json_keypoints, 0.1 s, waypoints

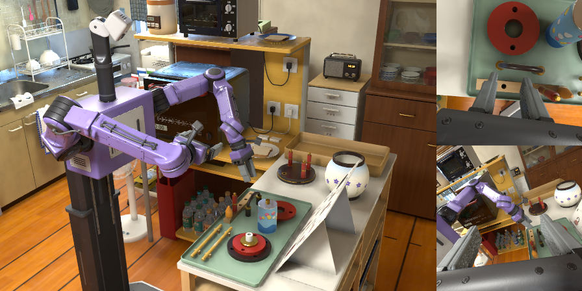R 545 -100 437, -18 97 -15, 96 13 -24, 94. L 504 274 133, 39 0 -92, -1 -100 -1, 37. Base. Camera 1275 -1157 1000, -49 77 -41, 85 53 -2
{"right": {"points": [566.2, -217.2, 455.9, 490.4, -108.2, 451.4, 599.9, -92.8, 423.6]}, "left": {"points": [456.6, 273.9, 243.9, 503.1, 245.7, 133.2, 504.0, 302.5, 133.7]}, "base": [0.0, 0.0, 0.000]}

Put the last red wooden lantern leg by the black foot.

{"right": {"points": [566.2, -217.5, 455.8, 490.5, -108.4, 451.3, 600.0, -93.2, 423.6]}, "left": {"points": [436.2, 221.9, 241.5, 481.2, 191.9, 130.8, 483.9, 248.0, 130.9]}, "base": [0.3, 0.0, 0.000]}
